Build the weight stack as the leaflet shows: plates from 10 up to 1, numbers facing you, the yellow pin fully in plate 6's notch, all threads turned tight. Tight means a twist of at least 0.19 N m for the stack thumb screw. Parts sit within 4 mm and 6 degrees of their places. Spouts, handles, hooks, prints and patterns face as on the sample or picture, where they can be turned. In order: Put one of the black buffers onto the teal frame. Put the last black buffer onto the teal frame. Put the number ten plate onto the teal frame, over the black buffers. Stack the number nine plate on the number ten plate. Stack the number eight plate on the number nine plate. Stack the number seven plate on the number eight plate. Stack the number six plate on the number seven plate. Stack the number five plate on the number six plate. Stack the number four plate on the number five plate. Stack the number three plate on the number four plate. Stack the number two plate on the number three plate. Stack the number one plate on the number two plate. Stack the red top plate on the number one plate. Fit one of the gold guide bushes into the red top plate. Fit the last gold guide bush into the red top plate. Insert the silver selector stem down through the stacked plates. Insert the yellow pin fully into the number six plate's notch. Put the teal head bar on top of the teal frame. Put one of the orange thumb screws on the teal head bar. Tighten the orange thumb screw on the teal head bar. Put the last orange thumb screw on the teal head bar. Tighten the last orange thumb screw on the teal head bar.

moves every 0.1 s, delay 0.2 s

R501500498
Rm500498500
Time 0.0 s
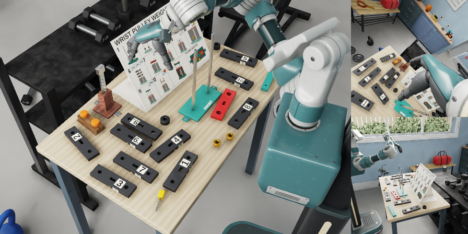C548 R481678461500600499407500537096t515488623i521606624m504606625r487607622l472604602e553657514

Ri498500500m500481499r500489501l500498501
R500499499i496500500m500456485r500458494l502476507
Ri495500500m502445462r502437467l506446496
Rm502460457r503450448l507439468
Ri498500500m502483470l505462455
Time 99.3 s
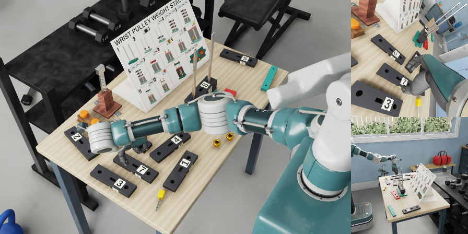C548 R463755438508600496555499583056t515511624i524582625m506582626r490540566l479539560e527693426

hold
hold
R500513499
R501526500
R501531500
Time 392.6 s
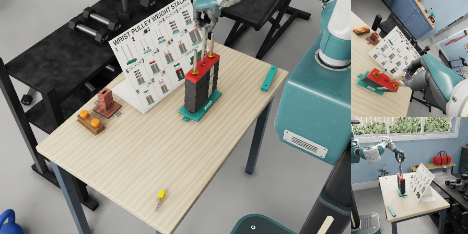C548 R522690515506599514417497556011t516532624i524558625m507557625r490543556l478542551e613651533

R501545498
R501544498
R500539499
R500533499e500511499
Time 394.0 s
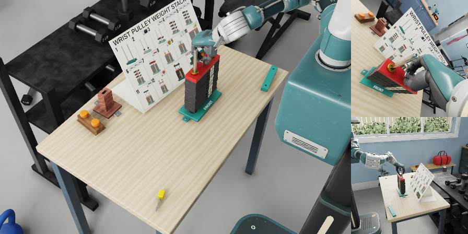C548 R522721515505599514417496556013t515530624i524558626m507558625r490543556l478542551e613662533

Rt500498500i500502500m500502500
Rt500495500i500507500m500508500r500499501l500499501
Rt500493500i500509500m500509500r500499502l501498504
Rt500496500i500507500r500498506l500499503
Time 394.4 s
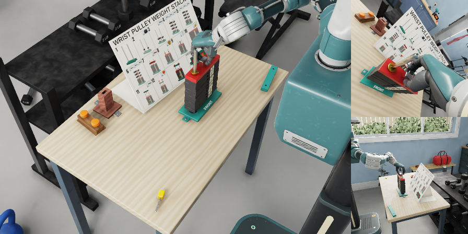C548 R522721514505599514417496556022t515527624i524564625m507564625r490542556l478542551e613662533

Rt500499500r500499504l501498505
Rr500497504l500500503
Rr500498503l500500503
Rr500499503l500500502
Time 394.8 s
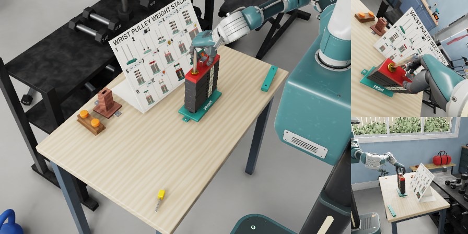C548 R522721515505599514417496556030t515524624i524569625m507569625r490540562l478540556e613662533

hold
Rl501500501
Rr500501501l501500501
R500497499r500501501
R500486499r500501501
R500474499l500499501
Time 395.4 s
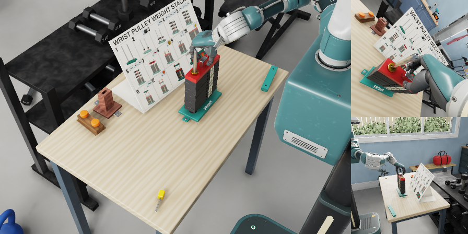C548 R522721515505599514417496556030t515524624i524569625m507569625r490540565l479540559e613662533

R501467498
R501469498
R501480499
hold
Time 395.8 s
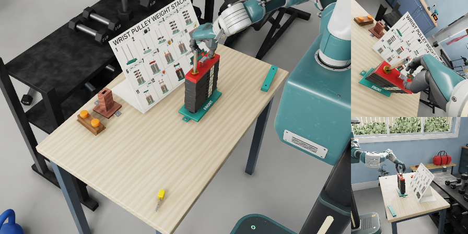C548 R522710515505599514417496556030t515524624i524569625m507569625r490540566l479539560e614658533

R500499499
hold
hold
Rt500496501i499506501m499497498
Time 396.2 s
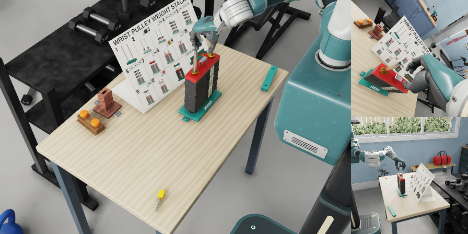C548 R522707515505599514417496556030t515524624i524569625m507569625r490540566l478539560e614657533

Rt500485502i497518502m498484486
Rt500473501i495528501m499476469
Rt500470498i495528498m500479460
Rt500478497i494518496m501493469
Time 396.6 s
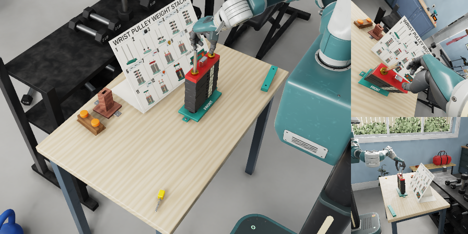C548 R522707515505599514417496556045t515510626i522587628m505552609r490540566l478539560e614657533

Rm501499481
hold
hold
hold
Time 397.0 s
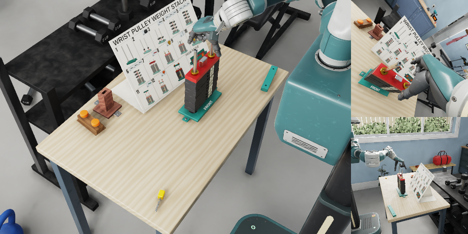C548 R522707515505599514417496556071t515488623i516605624m506544575r490540566l478539560e614657533

Rm500500499
R499498497t500508502i500498501
R495489488498499502500t500513501i500492501
R489479478495497503500t500516501i500489501
R484475467492495505500t500512500i500488501e486492501
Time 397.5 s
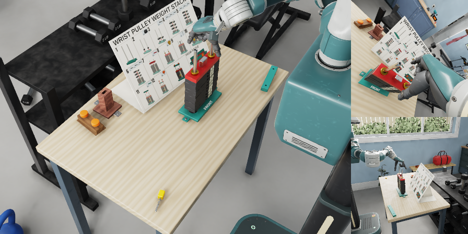C548 R521706513504599513417496555063t515495625i516602625m506544574r490540566l478539560e613657533

R482479459490494506500t499511500i499487500e483492501
R482491453488493506500t499513500i499487500
R483504452488492506500t500513500i500489500
R485515453488493505500t500511500i500488500
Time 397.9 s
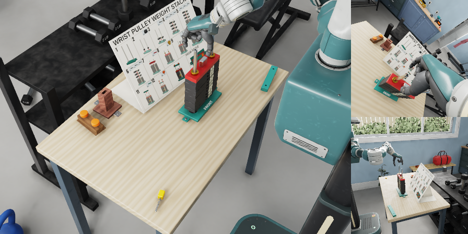C548 R514698497496600500413497549038t515511625i515585625m506544574r490540566l478539560e605655533

R487522454489494505500t501500500i500497500
R488528454490494504500t501507499i501490499m500500498r500500499l500500498
R489531456491495504500t500501500i500496500m499500500r500500501l501500500e479522495
R490532457492496503500t499500500i500499500m500500501r500500501
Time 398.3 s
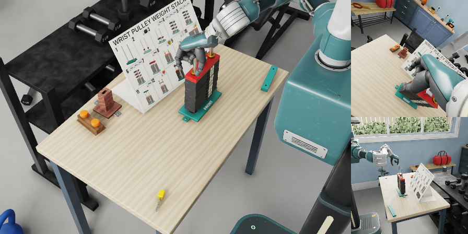C548 R507707477491598483409498540025t515519624i515575625m506544574r490540566l478539559e596663532

R491533458493496503500t500507499i500493499m500500499r500500499l501500500
R492534459493496503500t500501500i500499500m500500501r500501500l500501500
R492535459494497502500t501506499i501493499m500500499r500500499l500500499
R492536459494497502500t500497500i500503500m500500501r500500501l500500501e479532484
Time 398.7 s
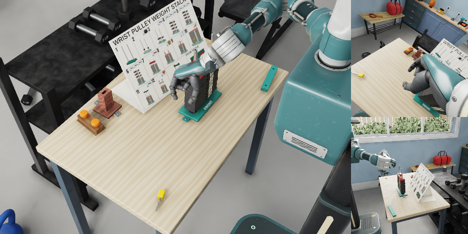C548 R503720460488595472406499535016t515525624i516569625m506543573r490540565l479539559e586674529

R491536459495497502500e480531482
R492536460496497502500e482532480
R492535460496498501500e483533477
R492535460496498501500e484533475
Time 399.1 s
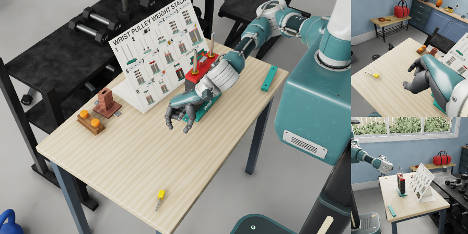C548 R499738440488592463405499530020t515522624i516571625m506543574r490540566l479539560e577688521

R492535459496498501500e485532473
R492536459497499501500e486531471
R492534460497499501500e488529470
R494529466498499501500e491523473
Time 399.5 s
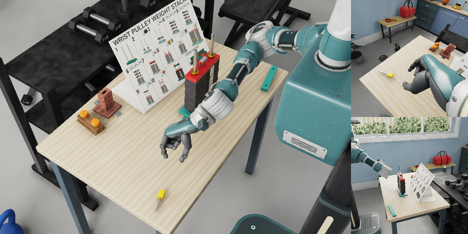C548 R496750426488590459404500528020t515522624i516571625m506543574r490540566l479539560e570702509

R495522474498499501500e494517479
R498512485
hold
R500500499
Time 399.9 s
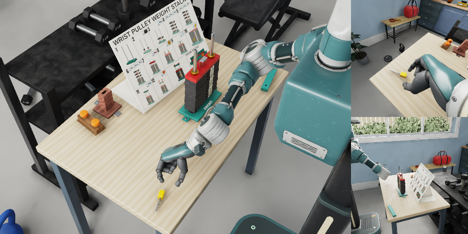C548 R494760414488589456404500527020t515522624i516571625m506543574r490540566l479539560e567709500

hold
hold
hold
R491507498
R483515497
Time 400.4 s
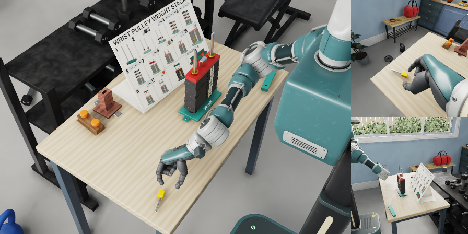C548 R494760414487589456404500527020t515522624i516571625m506543574r490540566l479539560e567709500

R483518497
R490518498
R496516499
R500515499e500503496
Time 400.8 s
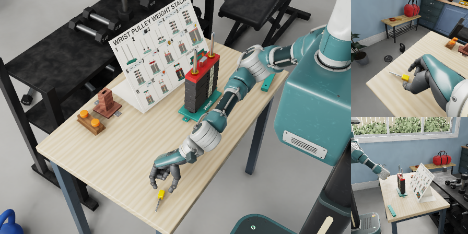C548 R487768414488589456404500527020t515522624i516571625m506543574r490540566l479539560e565711496

R500509499e499501498
hold
R500500499
hold
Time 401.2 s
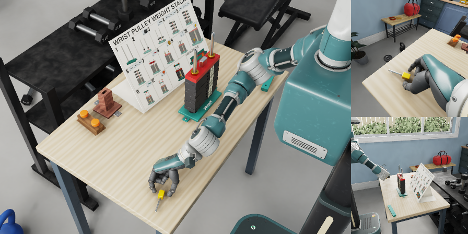C548 R487771414487589456404500527020t515522624i516571625m506543574r490540566l479539560e565712495

hold
hold
hold
R500500500
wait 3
Rt500504500i499497500
hold
Ri500497500
Rt500503500i500496500
hold
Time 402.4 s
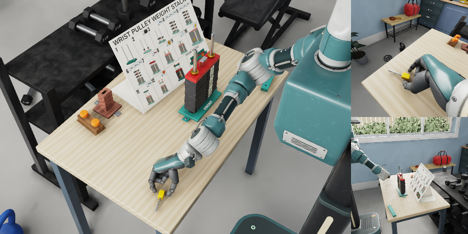C548 R487771414487589456404500527016t515525624i515569625m506543574r490540566l479539560e565712495

Rt500503500i500496500
Rt500503500i500496500
Ri500496500
Rt500503500i500496500
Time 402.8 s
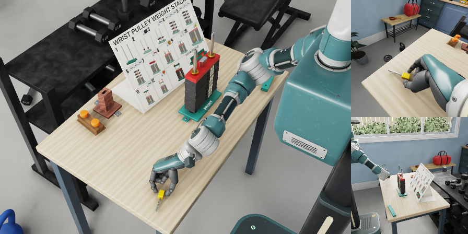C548 R487771414487589456404500527011t515528624i515566625m506543574r490540566l479539560e565712495

Ri500496500
Rt499503500i500496500
Rt500502499l500500499
Rt501510497i502490496m500500498r500500498l500500498
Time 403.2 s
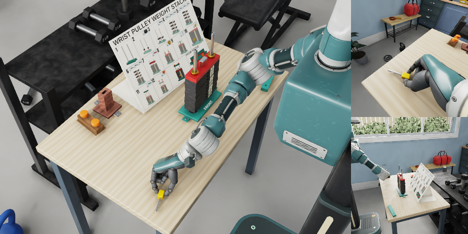C548 R487771414487589456404500527007t515531624i515562626m506543574r490540566l479539560e565712495

Rt502518494i503483493m500500497r500500497l501500497
Rt502520493i503481492m500500497r500500497
Rm500500497r500500497l501501497
Rm500500497r500500497
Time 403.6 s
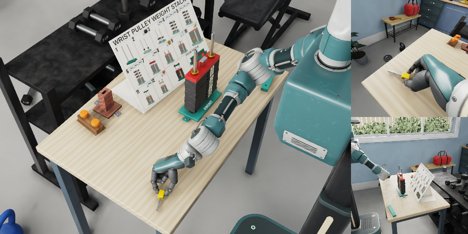C548 R487771414487589456404500527005t515532624i516559625m506543572r490540564l479539558e565712495

Rm500500497r500500497l500500498
Rm500500497r500500497l500500498
R501494499
R502485499m500500497r500501497l500501498
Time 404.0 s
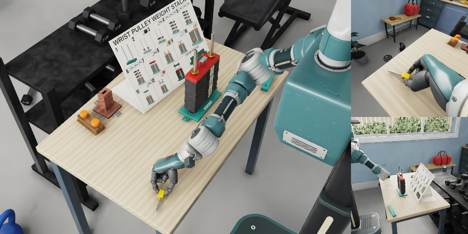C548 R487771414487589456404500527004t515532624i516559625m506544568r490540561l479540555e565712495

R508476501
R518472504501501500500m500500497l500501498e507491516
R520472512501505500500r500501498e511492517
R511474523500512500500e513494515
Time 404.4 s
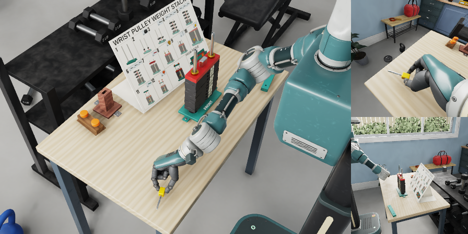C548 R490764414487589456404500527004t515532624i516559625m506544565r490541558l479541552e566710499

R501476530500517500500m500501499r499501499l500501499e512496512
R498477532500518500500e510497510
R498480528500516500500e508497508
R498484522500513500500
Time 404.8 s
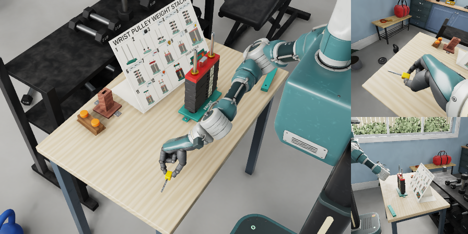C548 R493753425479589459410499544005t515532624i516559625m506544563r490542556l478542551e571708504

R499490513500508500500
R500496505500504500500
hold
hold
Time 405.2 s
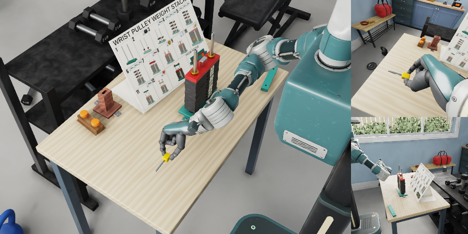C548 R492747434473589462419500558005t515532624i516559625m506545563r490542556l478542551e573707506

B500500499
B497502492
B492505479
B485509464
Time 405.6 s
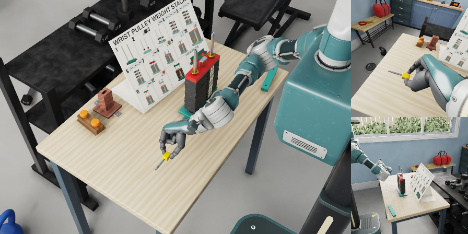C548 R492747434473589463419500559005t515532624i516559625m506545563r490542556l478542551e574708506

B480512450
B476515439
B474517430
B472519426
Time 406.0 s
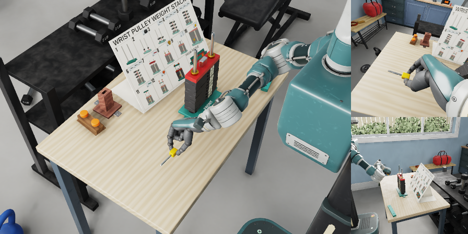C548 R501747439468589467428500569005t515532624i516559625m506545563r490542556l478542551e591708499

B471519424
B472519427
B474517432
B478515440
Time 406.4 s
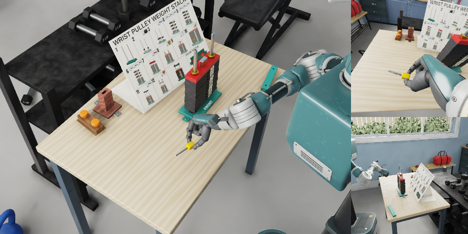C548 R515747445461589475445500583005t515532624i516559625m506545563r490542556l478542551e616708484

B482512451
B487509464
B492505479
hold
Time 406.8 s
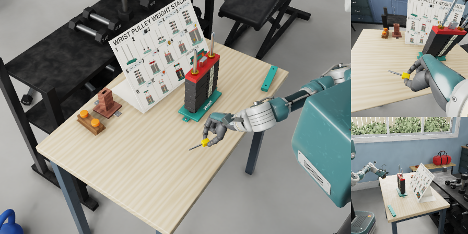C548 R526747447458589481458500591005t515532624i516559625m506545563r490542556l478542551e631707471

hold
hold
hold
hold
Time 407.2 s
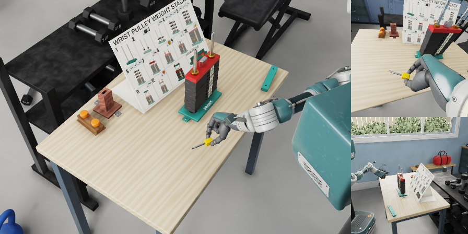C548 R526748448458589481459500591005t515532624i516559625m506545563r490542556l478542551e632707470

hold
hold
hold
R503500506500504500500
R507500513500509500500
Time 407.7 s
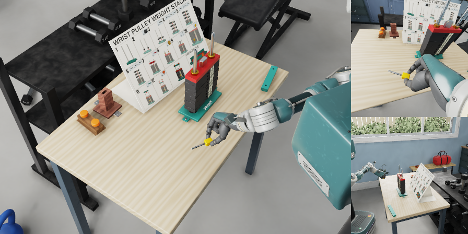C548 R526747448458589481459500591005t515532624i516559625m506545563r490542556l478542551e632708470

R511501521500514500500
R513501526500518500500
R514501529500520500500e506502498
R514501530501520500500
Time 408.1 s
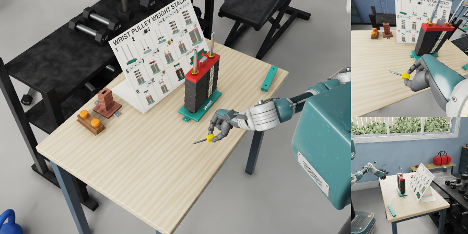C548 R530748455455589487473500596005t515532624i516559625m506545563r490542556l478542551e635709468

R514501531501520499500t503520493r500501500
R515502530500520499500
R515501529500520500500
R514501529500520500500e500501499
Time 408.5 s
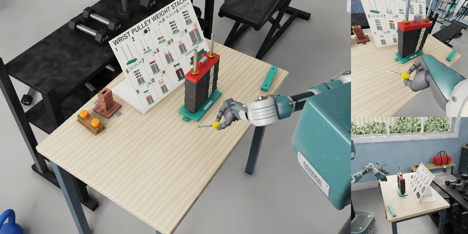C548 R537748470454589502505500600005t516532624i516559625m506545563r490542556l478542551e637710467

R514501530500520500500e497500500
R513501530501520499500e496500500
R514501529501520499500e495501499
R513501529500520500500e494501499
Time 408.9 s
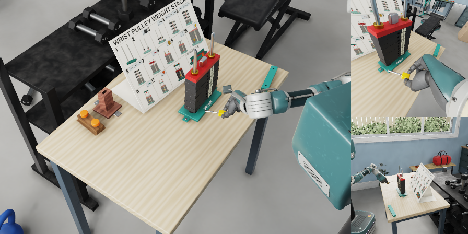C548 R542749482456589514531501595005t516532624i516559625m506545563r490543556l478542551e637711467

R508501526500518500500
R502501523500514500500
R493500520501508500500
R487499516
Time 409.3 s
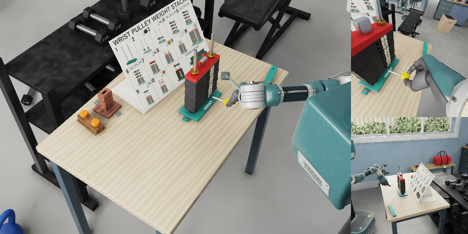C548 R547750495461589525555501584005t516532624i516559625m506545563r490543556l478542551e633711466

R489499509500501500500
hold
hold
hold
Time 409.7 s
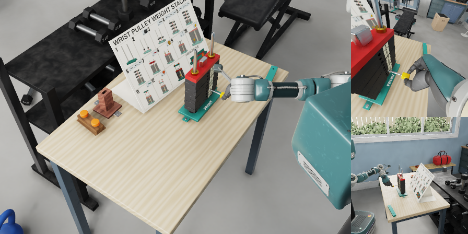C548 R543750501463589527559501581005t516532624i516559625m506545563r490543556l478542551e629711467

hold
hold
R499499499501498500500
R498499500501497501500
R497499501501497501500
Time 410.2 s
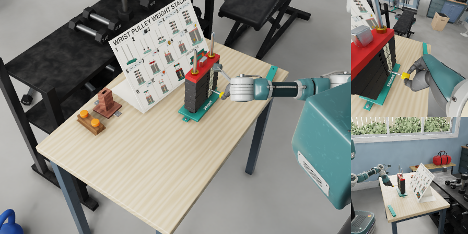C548 R543750501462589527559501581005t516532624i516559625m506545563r490543556l478542551e629711467

R496499502
R496499502
R496499501
R496499501
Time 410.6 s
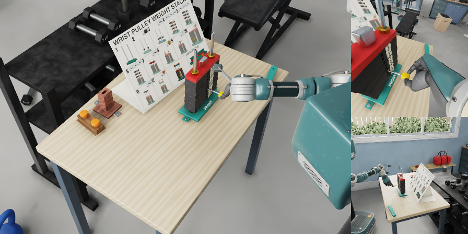C548 R542749502461588526556500583005t516532624i516559625m506545563r490543556l478542551e629711467

R496499501
hold
hold
hold
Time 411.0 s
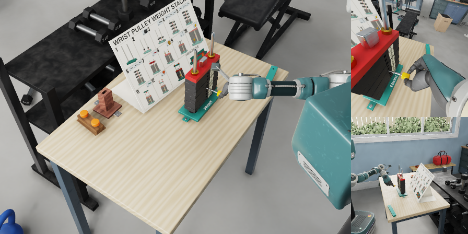C548 R540749503461588526556500583005t516532624i516559625m506545563r490543556l478542551e628710467

R494500502e494497503
R490501505e490496503
R491500504
hold
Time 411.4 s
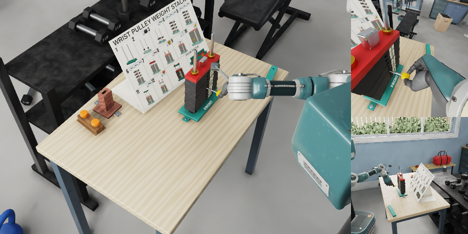C548 R538749504461588526556500583005t516532624i516559625m506545563r490543556l478542551e626710468

hold
R498500500t503524491i504478491
R496500501t505537482i507466482l500500501
R495500502t506540478i508463477
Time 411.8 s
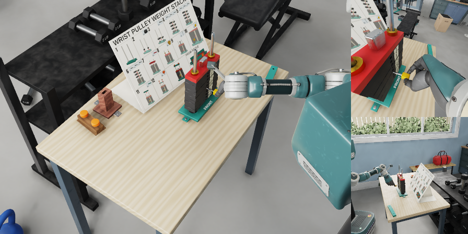C548 R537750504461588526556500583005t516532624i516559625m506545563r490543556l478542551e625709468

R494500503t507541478i509461476
Ri509460476l501500500
hold
Rt508539478i509459475
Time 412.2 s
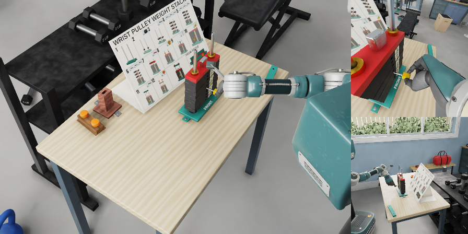C548 R537750505461588526557500582003t514535623i516560625m506545563r490543556l478542552e624709468

hold
R495499500
R493499500
R491499501
